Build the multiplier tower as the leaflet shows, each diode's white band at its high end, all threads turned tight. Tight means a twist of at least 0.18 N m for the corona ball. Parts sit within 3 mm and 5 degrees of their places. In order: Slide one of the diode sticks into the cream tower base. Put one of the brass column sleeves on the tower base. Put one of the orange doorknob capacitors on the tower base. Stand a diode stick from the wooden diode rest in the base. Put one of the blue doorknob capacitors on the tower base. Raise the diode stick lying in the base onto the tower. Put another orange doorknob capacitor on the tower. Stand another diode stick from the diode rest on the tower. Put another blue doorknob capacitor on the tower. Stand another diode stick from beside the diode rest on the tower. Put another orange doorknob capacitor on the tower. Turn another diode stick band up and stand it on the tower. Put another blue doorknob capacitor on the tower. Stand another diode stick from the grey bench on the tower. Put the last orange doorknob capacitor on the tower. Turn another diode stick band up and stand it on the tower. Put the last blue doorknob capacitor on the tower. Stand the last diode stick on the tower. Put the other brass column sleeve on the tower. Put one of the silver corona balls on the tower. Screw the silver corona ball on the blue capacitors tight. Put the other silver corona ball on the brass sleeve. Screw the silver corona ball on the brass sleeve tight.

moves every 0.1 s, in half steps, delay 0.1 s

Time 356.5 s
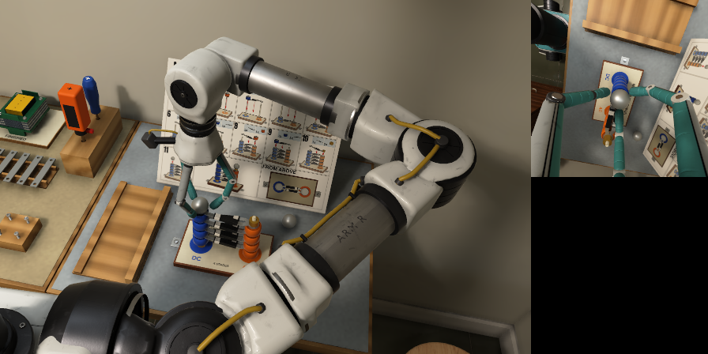C547 R482680396500600499543501590035t500477700i521512699m479512700e564608362

R498496499501542498500t500503499i497499499m504498498
R498498499501588498500t500507498i492496497m509495497e503490492
R498498499500624500500t500511496i487493495m513492495
R498498499500640500500i487493496m513492496e503480488
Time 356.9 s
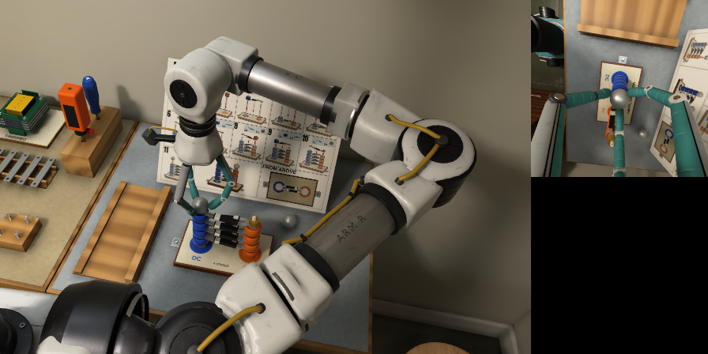C547 R483680397500600500558500582030t500479699i519511699m482511699e564608362

R498498499500646500500m512492496
R498498499500650500500t500508498i490495497m509493497
R498498499500650500500e502486489
R498498499500650500500
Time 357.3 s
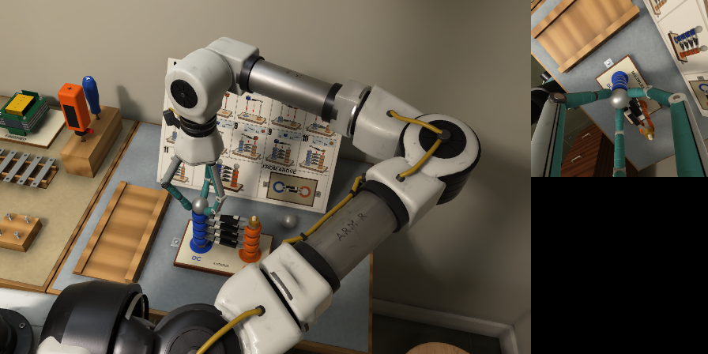C547 R483680396500600499599500517028t500479699i519510699m483510699e564605361

R498498499501650498500
R498498499501650498500t500510497i489494496m511492496e500478490
R498498499500652500500t500511497i488494496m512492496
R498496499500652500500
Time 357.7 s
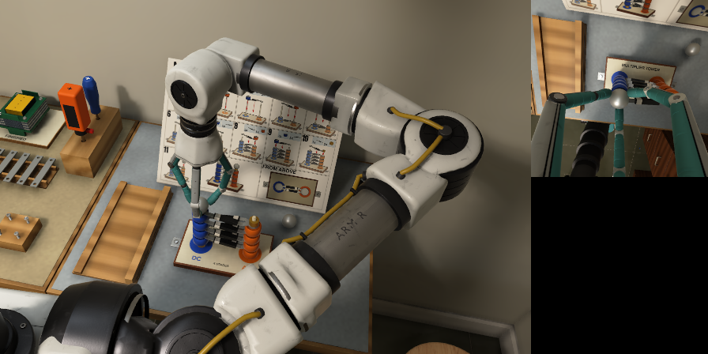C547 R482680397500600500579500439028t500479699i518510699m482510699e563602360

R498498499500652500500e497478491
R498498499498650499500
R498496499498650499500
R499496497498650499500e497478491
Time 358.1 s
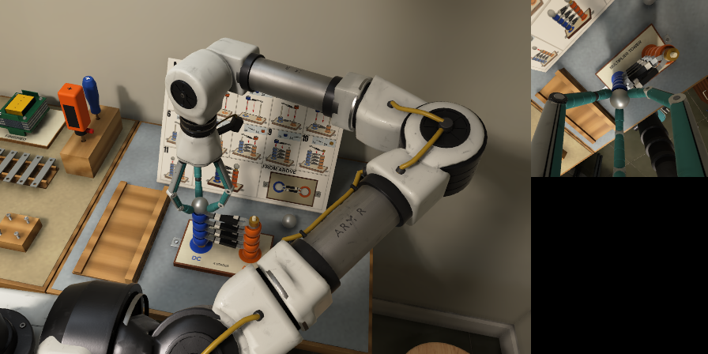C547 R482680397499600500507500400028t500480699i518511699m482510699e562598359

R499498497501650498500
R498496496501650498500e493470488
R498498496500650500500i489492496m512491495
R498498496500652500500
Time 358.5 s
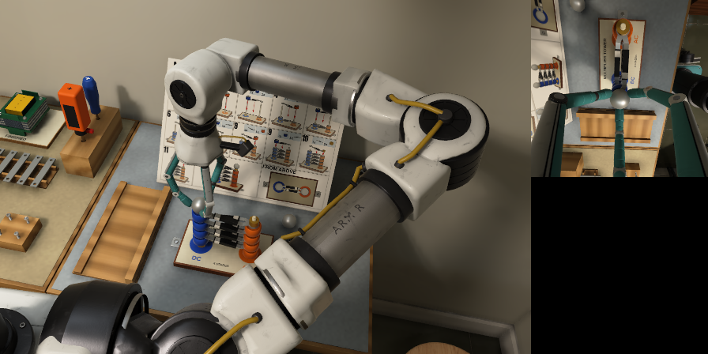C547 R482680397500600500432500427028t500480699i518510699m483510699e561594358

R499498497500652500500t500509497i487497496m510487495e492474490
R498498496498644499500i484500496m507485496
R498498496498606499500
Rt500509498i484501496m507483496
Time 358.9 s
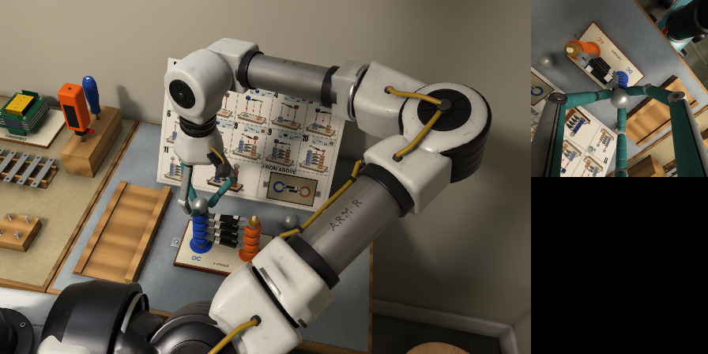C547 R483680397500600500400500500027t500481698i520507699m485513699e560589357

hold
hold
Ri484502496m507483495
hold
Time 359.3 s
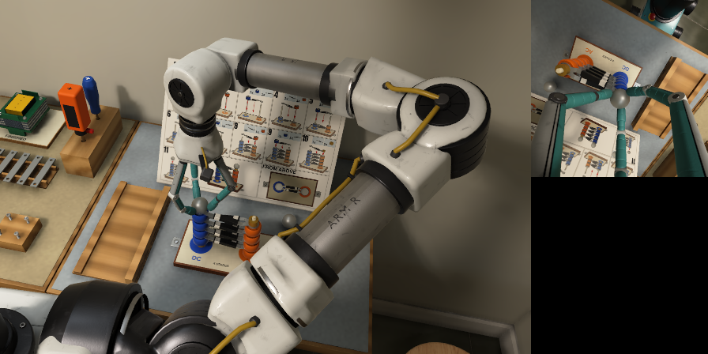C547 R483680397500600500403500526027t500480699i519508699m484513699e559587356

Rt500507498i489500497m507490497
R497498498500500500500t500502499i497500499m502496499
R498498499500498500500t500499500i501499500m500501500
R498498499500496500500t500499500i502500500m499500500
R498498499500486500500t500498500i502501500m499500500
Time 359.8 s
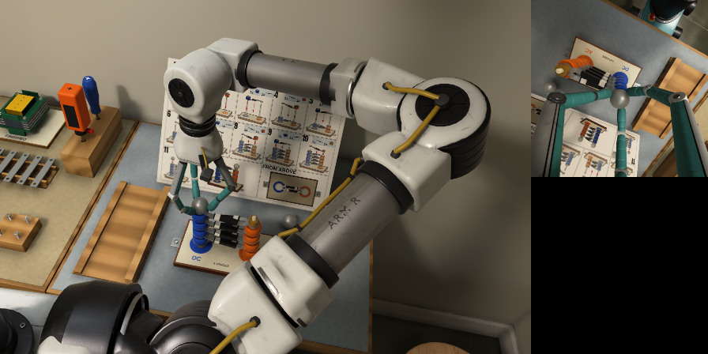C547 R483680397500600500403500525030t500479699i520508698m483514699e559587356

R497498498502450501500t500498500i502501500m498500500e509512497
R497498498502410501500t500497500i502502500m497501500
R497498498500378500500m497501500
R498498499500362500500t500498500i501502500m497500500e513532506
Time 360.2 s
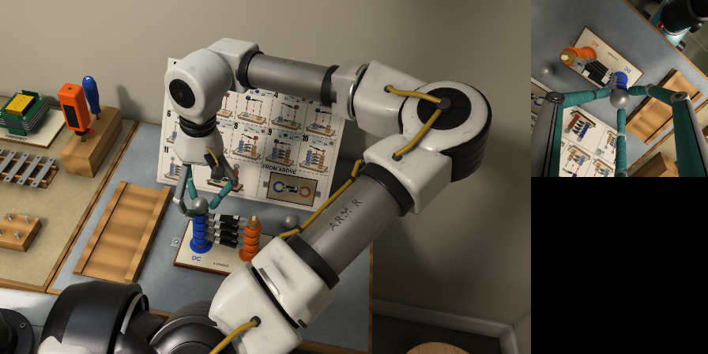C547 R482680397500600500400500495036t500476699i522510699m481515699e560589356

R498498499500356500500t500498501i501502501m497499500
R498498499500354500500i500502501e512526503
R499498497500354500500
R497498498502354501500i500501500m499499500
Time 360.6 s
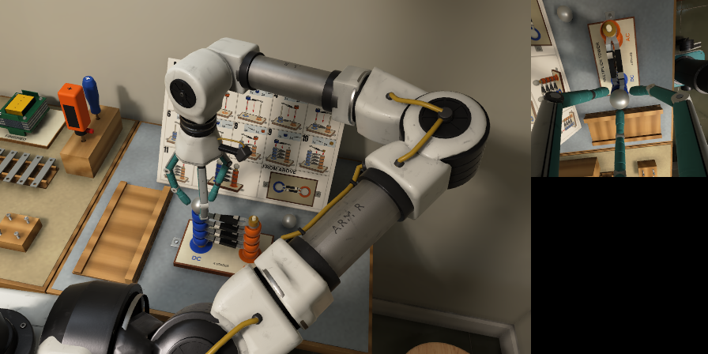C547 R483680397500600500433500425040t500473700i523512699m477514699e561593358

R497498498502354501500e511528502
R497498498500354500500
R498498499501354498500
R498498499500354500500e511526502
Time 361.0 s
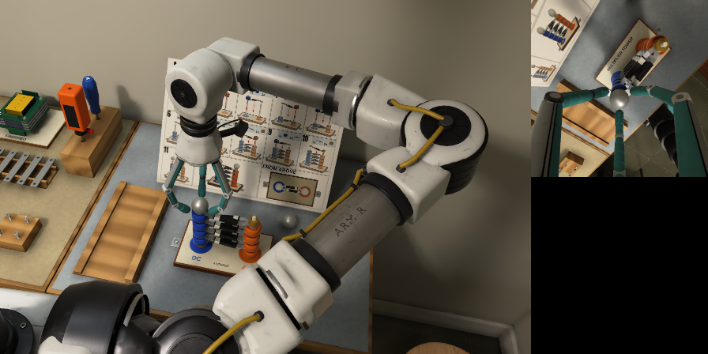C547 R482680397500600500508500400041t500473700i523513699m477513699e562597359

R498498499502354501500
R497498498502354501500
R497498498500354500500e511526502
R497498498500362500500
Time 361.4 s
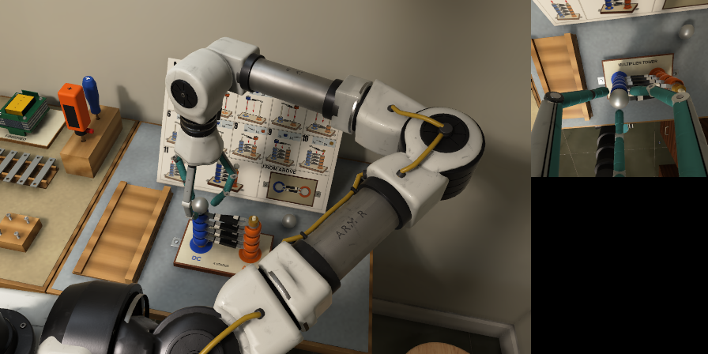C547 R483680397499600500577500437041t500473700i523513699m477513699e563601360

R498498499500398500500
hold
hold
hold
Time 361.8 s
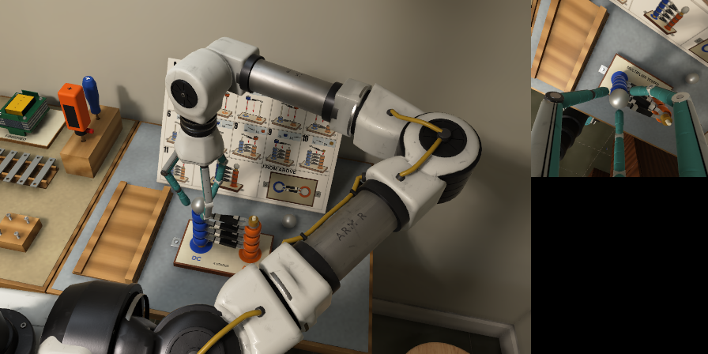C547 R483680397500600499599500484041t500473700i523513699m477513699e563604361

hold
hold
R497498498500498500500t500503500i498499500m502499500
R497498498500496500500t500505500i496498500m504498500
R497498498500494500500t500505500i496498500m504498500
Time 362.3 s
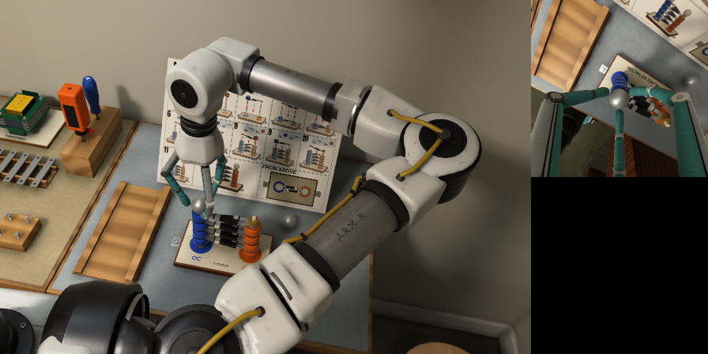C547 R483680397500600499599500487038t500475700i522513699m478513699e563604361

R497498498500494500500t500505500i496498500m504498500
Rt500501500i496498500m504498500
R499498497500502500500i499500500m504498500
Rt500509497i490494497m510494497
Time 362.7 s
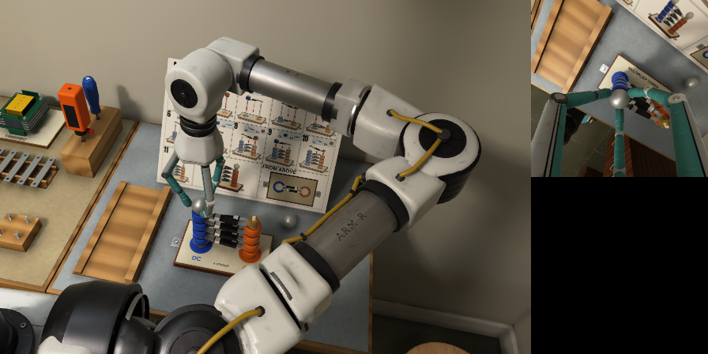C547 R482680397499600499599501489031t500478700i519511700m481511700e563604361

R497500498501510498500t500518494i480488492m519489492
R497500498501526498500e505492493
R497500498500546500500i481490493
R498498499500560500500t500517495i479490492m518487493
